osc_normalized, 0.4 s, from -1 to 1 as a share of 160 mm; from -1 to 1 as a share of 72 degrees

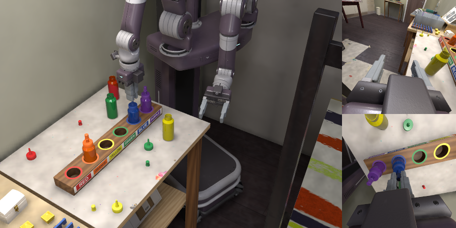R 133 -454 154, 0 0 -100, 26 -97 0, 12. L 347 -253 92, 52 -81 -26, -84 -54 0, 68. Base. Camera 1146 -1083 997, -61 49 -62, 63 78 0

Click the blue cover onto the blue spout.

[0.002, 0.008, -0.030, 0.000, 0.000, 0.000, 1.00, 0.000, 0.000, 0.000, 0.000, 0.000, 0.000, -0.44, 0.000, 0.000, 0.000]
